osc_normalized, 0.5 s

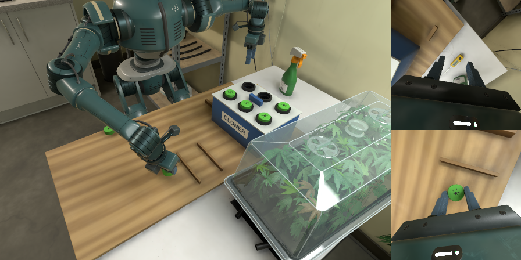R 546 -214 57, -19 33 -93, 87 50 0, 39. L 266 360 165, -2 1 -100, -52 86 2, 52. Base. Camera 1003 -400 681, -61 39 -68, 53 85 1

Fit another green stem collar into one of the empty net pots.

[-0.069, 0.616, 0.362, 0.009, -0.001, -0.360, 0.33, 0.000, 0.000, 0.000, 0.000, 0.000, 0.000, 0.06, 0.000, 0.000, 0.000]
